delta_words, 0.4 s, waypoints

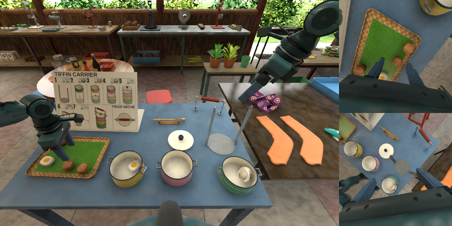R 250 234 393, -31 92 24, 63 1 78, 110. L -387 466 333, 0 100 -1, 20 -1 -98, 58. Base. Head 0 40. Camera 1384, 0 64 77, 100 0 0

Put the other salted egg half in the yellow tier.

R right 0 L left 134 down 8 away 9 cw 16 B500500500 E500500
